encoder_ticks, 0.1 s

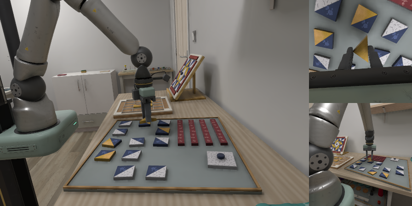R joints 19 24 14 116 -9 41 -16, 485 -58 80, 0 0 -100, 28 -96 0, 33. Torso joints 471. Base. Camera 502 -781 337, 2 96 -27, 100 -4 -7
2269,2325,2211,3369,1944,2510,1871,33,471,0,0,2048

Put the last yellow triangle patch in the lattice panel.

2204,2312,2226,3394,1938,2500,1922,31,471,0,0,2048
